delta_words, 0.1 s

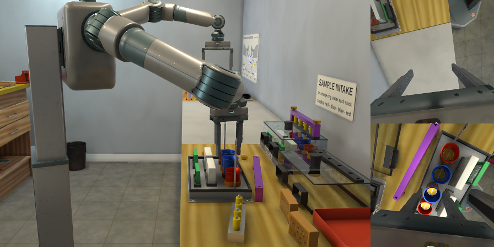R 157 386 1234, 1 100 0, -97 1 -26, 66. L 168 156 1890, 0 100 0, -100 0 6, 128. Base. Camera 483, 0 22 98, 100 0 0

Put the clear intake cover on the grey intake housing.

R right 10 up 32 near 3 tipaway 0 L right 0 B500500500
